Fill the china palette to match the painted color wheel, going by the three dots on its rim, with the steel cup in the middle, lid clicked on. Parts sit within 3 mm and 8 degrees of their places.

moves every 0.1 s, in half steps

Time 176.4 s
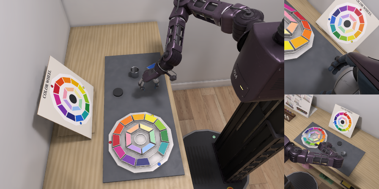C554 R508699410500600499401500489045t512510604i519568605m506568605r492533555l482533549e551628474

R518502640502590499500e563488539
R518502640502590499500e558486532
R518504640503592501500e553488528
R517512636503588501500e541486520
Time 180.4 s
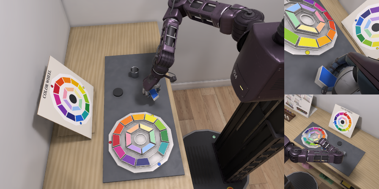C554 R512701400523597512413525458027t512520604i520559605m505559605r491536547l482535543e542627468

R498496361505408491500e405482399
R500496362504408494500
R502498361501406497500
R503498363500406500500
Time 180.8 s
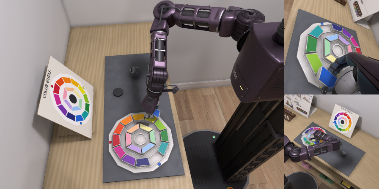C554 R512701377516595525448530420027t512520604i520559605m505559605r491536547l482535543e525625446

R502500366498408501500
R503500368487408502500
R501504369477406502500
R499506369471406499500
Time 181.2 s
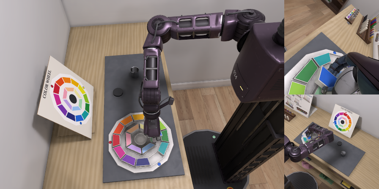C554 R512701352500597524505524403027t512520604i520559605m505559605r491536547l482535543e518626424

R499508374469410495500
R499520396469426491500
R500530427472446489500
R501526462482470491500
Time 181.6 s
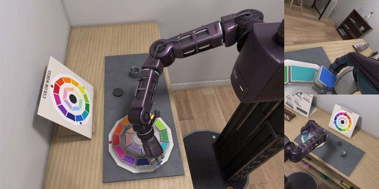C554 R511706330500600502555502416027t512520604i520559605m505559605r491536547l482535543e520640406

hold
hold
R500498500499500503500
hold
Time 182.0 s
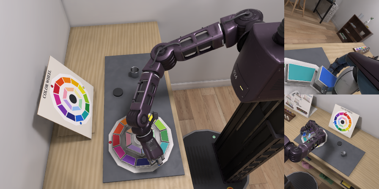C554 R511706329500600500557500418027t512520604i520559605m505559605r491536547l482535543e521643404

hold
R502502499500502500500
R502506499
R502512499500504500500
R502512499
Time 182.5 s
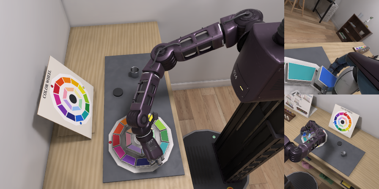C554 R511708329500600500556499417027t512520604i520559605m505559605r491536547l482535543e521643404

R502512499
R502512499
R502512499
R502512499
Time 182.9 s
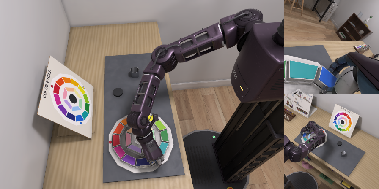C554 R511710329500600500555499417027t512520604i520559605m505559605r491536547l482535543e522645403

R502512499
hold
hold
R502502499
hold
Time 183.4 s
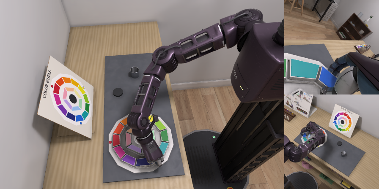C554 R511712329500600499556499417027t512519604i520559605m505559604r491536547l482535543e523646403

hold
Rt501508499i499496500m500497500
R502504499t500501500i500499500m500499500
Rt500498500i500502500m500502500
R502502499t500497500i500504500m500504500
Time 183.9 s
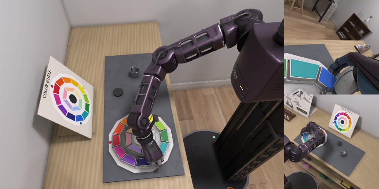C554 R511712329500600499555499417029t512518604i520559605m505559604r491536547l482535543e523646403

R502486499t500493500i500509500m500509501r500499501l500499501e492484502
R500464504t501482500i500519500m500520501l500500502
R496440529500508500500t501485500i500515500r500498505l500499503
R491432560500518500500t501491500i500509500m500509500r500499504l501498504
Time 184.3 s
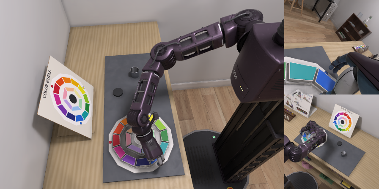C554 R511706330500600500554500416059t512504605i520576606m505576605r491535549l481535544e521641406

R483450595500528500500l501498504
R480476616500536500500r500500502l500500503e505468626
R479496628502540499500r500500502l500500502e520478628
R477500628502540499500e531480625
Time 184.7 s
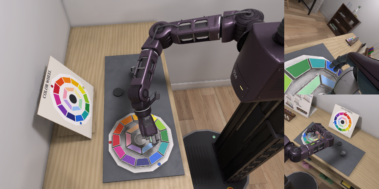C554 R507700351500600500534500406063t513502605i520577605m505577605r491534553l482533549e521635430

R477500628502538499500r500500502e541484618
R477500628500538500500l501500501e546480609
R479500628500540500500r500500502
R478500626500540500500
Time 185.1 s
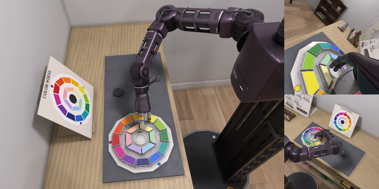C554 R502700376499600500509500400063t513502605i520577605m505577605r492534555l482533550e529631452

R478500626502540499500
R477500628502538499500
R477500627500538500500e563486565
R477500627500540500500e561484557
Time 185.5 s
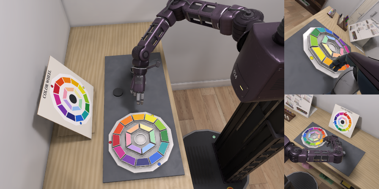C554 R497700401500600500482500402063t513502605i520577605m505577605r492534555l482533550e542629467

R477500628500540500500e563486552
R477498628502540499500e556492542
R477498628502540499500e553488537
R478498624500538500500
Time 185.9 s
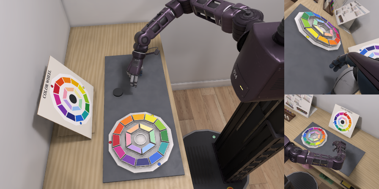C554 R493700427500600500456500410063t513502605i520577605m505577605r492534555l482533550e553627476

R480500607501532502500
R484500587502526499500
R488498559502520499500
R495502536500512500500
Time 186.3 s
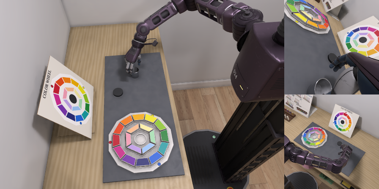C554 R489700445501600500441500420063t513502605i520577605m505577605r492534555l482533550e558626479

R497508517501506502500
R500514504
R499512498
R501506497
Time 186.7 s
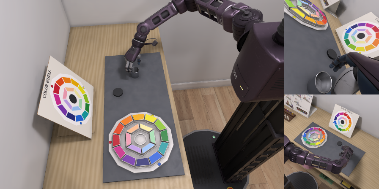C554 R489702447500600500438500421063t513502605i520577605m505577605r492534555l482533550e558627479

hold
hold
R503524496
R502544495
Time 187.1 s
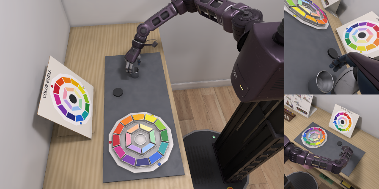C554 R489705447500600500439500421063t513502605i520577605m505577605r492534555l482533550e558628479

R502540495
hold
hold
R503498496
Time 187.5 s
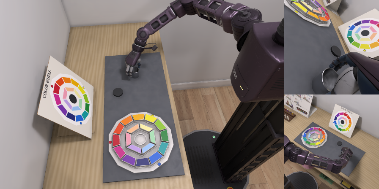C554 R489708447500600500439500421063t513502605i520577605m505577605r492534555l482533550e557631478

hold
Rt500511500i500489500m500488500
Rt500512500
Ri500489500m500488500
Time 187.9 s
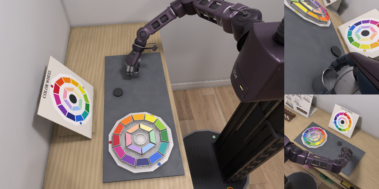C554 R489708447500600500439500421044t513511605i520568606m505567605r492534555l482533550e557631478

Rt500504500i500496500m500495500
Rt500498500i500495500m500499500
Rt500504499i500498499m500498499
Rt500510499i500496499m500496499r500500498l500500498
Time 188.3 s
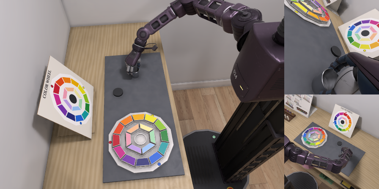C554 R489708447500600500439500421043t513510605i520565606m505565605r492534555l482533550e557631478

Rt501515498i499496499m500494498
Ri499495500r500500497
R501496497t501514498i499492499m500492498l501500498
R501480497r500500498
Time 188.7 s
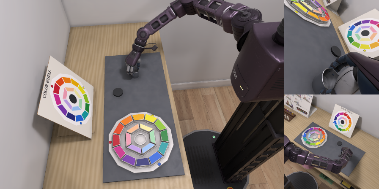C554 R489708447500600500439500421040t513513604i520565605m505565605r492534553l482533548e557631478

R501456497r500500498l501500498
R502444481r500500498l500500498
R505450451e501468506
R508466414m500493499r500500498l500500498
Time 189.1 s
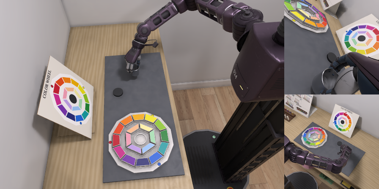C554 R489699441500600500438500421040t513512605i520565605m505564605r492534550l482533545e558626479

R508482383
R510494364
R512498354r500501498l500501499
R512498354
